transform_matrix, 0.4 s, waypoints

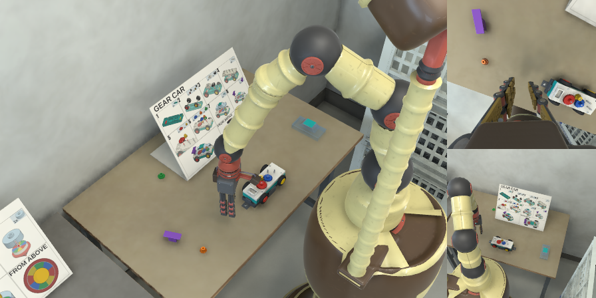R 408 184 103, -1 -1 -100, 42 -91 0, 32. Base. Camera -193 903 1446, 43 -50 -75, -76 -64 -1
matrix: 0.909 0.418 -0.008 0.408 0.418 -0.909 -0.007 0.184 -0.010 0.003 -1.000 0.103; gripper: 0.032
base: 0.000 0.000 0.000

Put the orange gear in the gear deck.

matrix: 1.000 -0.030 -0.006 0.408 -0.030 -1.000 -0.002 0.277 -0.006 0.002 -1.000 0.094
